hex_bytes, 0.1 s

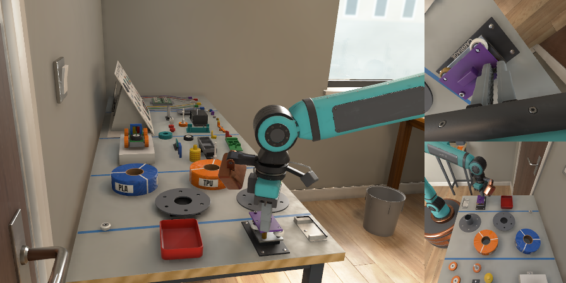R 136 436 715, 0 100 0, -27 1 -96, 7. Base. Camera 494, 1 32 95, 100 -4 0

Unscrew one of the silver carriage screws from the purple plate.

80080180080F80A557FEE800800800
